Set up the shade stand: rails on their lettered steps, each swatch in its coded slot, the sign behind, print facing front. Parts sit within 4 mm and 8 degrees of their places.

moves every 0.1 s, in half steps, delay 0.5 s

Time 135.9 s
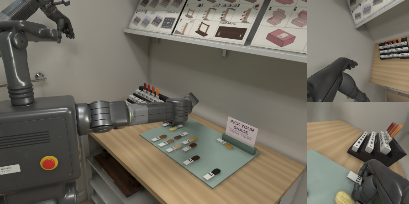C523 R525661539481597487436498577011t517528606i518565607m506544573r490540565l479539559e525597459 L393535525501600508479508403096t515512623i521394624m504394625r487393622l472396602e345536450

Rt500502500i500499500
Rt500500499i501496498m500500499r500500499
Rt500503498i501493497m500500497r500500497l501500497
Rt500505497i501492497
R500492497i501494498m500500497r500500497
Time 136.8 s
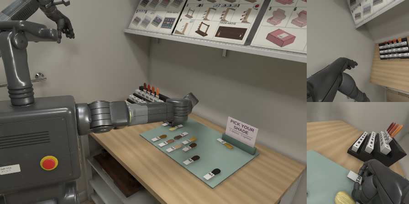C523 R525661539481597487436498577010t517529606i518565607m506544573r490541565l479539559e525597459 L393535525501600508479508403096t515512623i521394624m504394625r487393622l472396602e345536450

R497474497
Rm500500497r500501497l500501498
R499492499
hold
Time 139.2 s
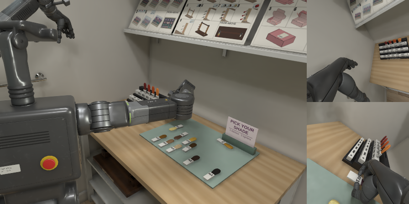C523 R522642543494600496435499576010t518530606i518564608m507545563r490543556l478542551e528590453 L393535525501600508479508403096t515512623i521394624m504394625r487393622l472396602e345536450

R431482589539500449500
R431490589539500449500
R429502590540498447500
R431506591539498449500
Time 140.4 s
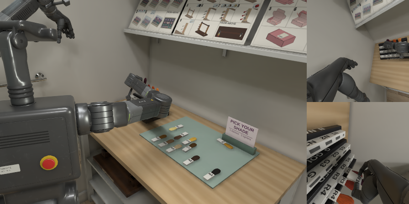C523 R487619595573537557437505577010t518530606i518564607m507545563r490543556l478542551e509601480 L393536525501600508479508403096t515512623i521394624m504394625r487393622l472396602e345535450

R514512505
hold
hold
R500498497
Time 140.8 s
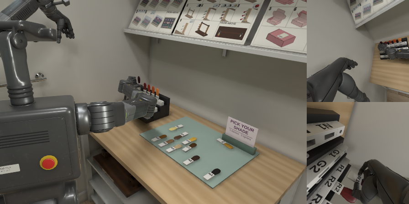C523 R480621610578515561438505578010t518530606i518565608m507545563r490543556l478542551e492607490 L393535525501600508479508403096t515512623i521394624m504394625r487393622l472396602e345535450

hold
hold
hold
R501496499
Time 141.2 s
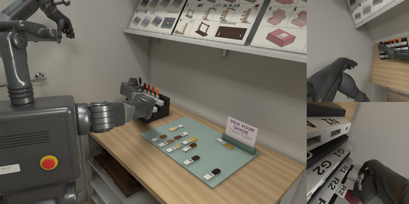C523 R482623612578513561438505578010t518530606i518565608m507545563r490543556l478542551e490608491 L394535525501600508479508403096t515512623i521394624m504394625r487393622l472396602e345535450

hold
hold
hold
hold
R500498497
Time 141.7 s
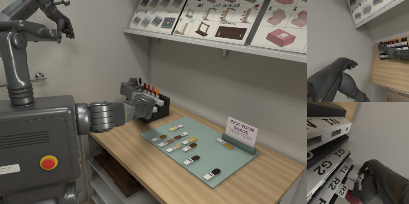C523 R482624612578513561438505578010t518530606i518565608m507545563r490543556l478542551e490608491 L393535525501600508479508403096t515512623i521394624m504394625r487393622l472396602e345535450

R500500497
R500504497500502500500
R497506497
R497506497500504500500
R500506497500504500500
R500504497499506501500
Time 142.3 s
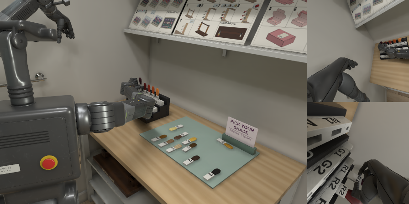C523 R483624612578513561438505578010t518530606i518565608m507545563r490543556l478542551e490608491 L393535525501600508479508403096t515512623i521394624m504394625r487393622l472396602e345535450

R501506499499506504500
R499506499497508506500
R500508500496508507500
R500506500496508504500
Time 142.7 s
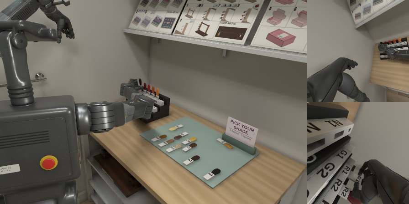C523 R483625612579513560439505579010t518530606i518565608m507545563r490543556l478542551e489609492 L393535525501600508479508403096t515512623i521394624m504394625r487393622l472396602e345535450

R499506499496506504500
R499508499
R500506497499502504500t500504499i500496499
Rt500501500i500499500
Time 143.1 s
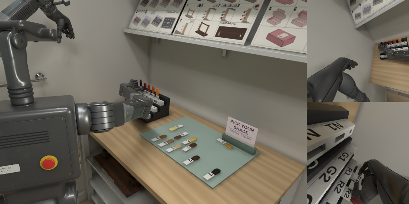C523 R483628612581517556443505582010t518530606i518565608m507545563r490543556l478542551e487610493 L393535525501600508479508403096t515512623i521394624m504394625r487393622l472396602e345535450

R499498496t500499500i500501500
Rt500498500i500502500
R497496494t500497500i500503500
Rt500496500i500503500m500500502r500499501l500499501
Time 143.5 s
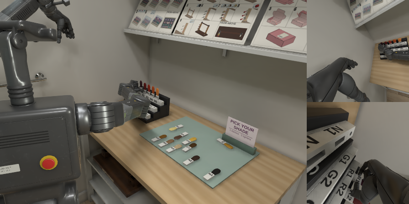C523 R483630612583520553445506584010t518530606i518564608m507545563r490543556l478542551e484610494 L393535525501600508479508403096t515512623i521394624m504394625r487393622l472396602e345535450

R496496496t499497500m500499506r500499502
R494496494m500498507r500498506l501498505
R491496492i499501500m500499507r500499504l501499503
Rm500500505r500498506l501499506
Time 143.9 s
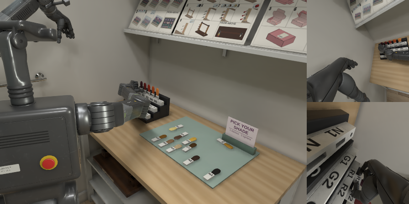C523 R483630612583521552446505584012t518528606i518566608m507545563r490543556l478542551e484610494 L393535525501600508479508403096t515512623i521394624m504394625r487393622l472396602e345535450

Rm500501504r500499505
Rl500499504
Rr500500502
R497494497
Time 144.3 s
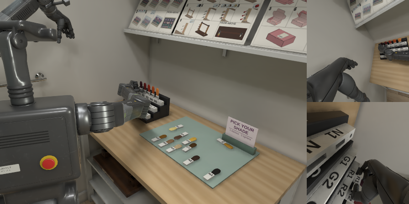C523 R482630611583521552446505584016t517525606i518568608m507543569r490542560l478540554e484610494 L393535525501600508479508403096t515512623i521394624m504394625r487393622l472396602e345535450

R487490487500502500500
R476482473499504501500
R474466455496518507500
R481448439493534516500
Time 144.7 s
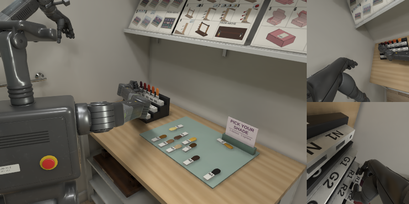C523 R482630611583521552446505584017t517525606i517569608m507544574r490540565l479539559e484610493 L393535525501600508479508403096t515512623i521394624m504394625r487393622l472396602e345535450

R489438431492548523500
R499434426490556527500e475468520
R512442428493560530500e472466520
R524452429496562530500
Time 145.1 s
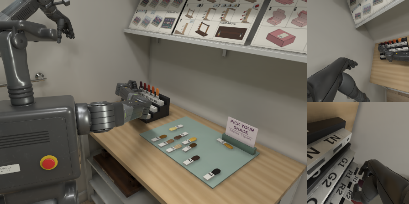C523 R479629608584522550447505585017t517525606i517569608m507544574r490540566l478539559e485610493 L393536525501600508479508403096t515512623i521394624m504394625r487393622l472396602e345535450

R534464430499564530500
R540472433502562530500
R543476436506562528500
R544482437509562528500
